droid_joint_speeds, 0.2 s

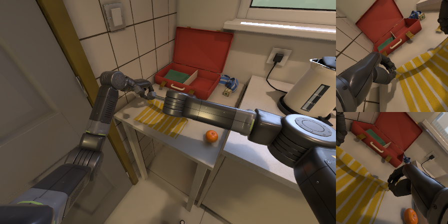R joints 87 3 -88 84 30 -93 93, 582 59 912, 24 -4 -97, 94 -24 25, 0, tips 16 46 121, 24 58 124, 6 56 123, -10 43 56, -22 41 51. L joints 49 21 -6 84 40 -78 -14, 648 255 911, 21 -12 -97, -90 37 -24, 0, tips 16 -44 122, 23 -58 124, 6 -57 124, -10 -42 56, -22 -42 51. Torso joints 242. Base. Head 13 38. Camera 121 21 1336, 71 18 -68, 23 -97 -2

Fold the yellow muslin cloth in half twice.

[-0.05, -0.03, -0.11, 0.18, -0.20, -0.14, 0.18, 1.00, 0.000, 0.000, 0.000, 0.000, 0.000, 0.000, 0.000, 0.000, 0.000, 0.000, 0.000, 0.000, 0.000, 0.000, 0.000, -0.27, 0.05, 0.13, 0.28, 0.07, 0.14, -0.01, 1.00, 0.000, 0.000, 0.000, 0.000, 0.000, 0.000, 0.000, 0.000, 0.000, 0.000, 0.000, 0.000, 0.000, 0.000, 0.000, 0.000, 0.000, 0.000, 0.00, 0.00, 0.00]
